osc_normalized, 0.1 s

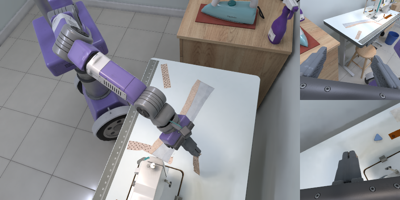R 220 -871 221, 30 -60 -74, -89 -45 0, 2. L 478 86 285, -7 -93 -36, -99 11 -7, 94. Camera 73 -1050 935, 13 50 -86, 89 -44 -12

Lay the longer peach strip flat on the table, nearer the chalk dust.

[0.035, 0.016, -0.044, 0.000, 0.000, 0.000, 1.00, 0.000, 0.000, 0.000, 0.000, 0.000, 0.000, -1.00]
